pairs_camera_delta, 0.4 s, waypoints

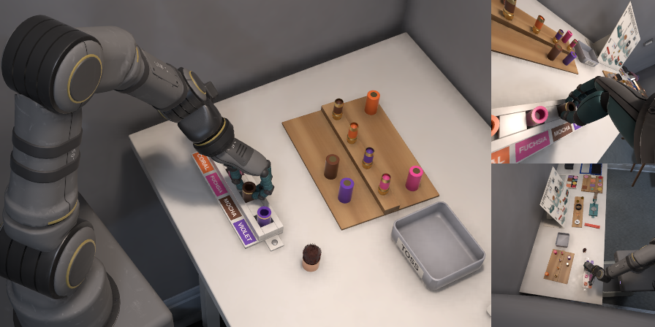R 6 38 1303, 0 60 80, 92 32 -23, 15, tips 13 25 105, 20 52 105, 5 53 106. Base. Camera 1107, 1 -60 -80

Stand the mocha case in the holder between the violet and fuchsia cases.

position x=+0 y=+3 z=+5 grip=-14 thumb thumb_x=+0 thumb_y=+0 thumb_z=+0 | base forward=+0 left=+0 turn_left=+0.0
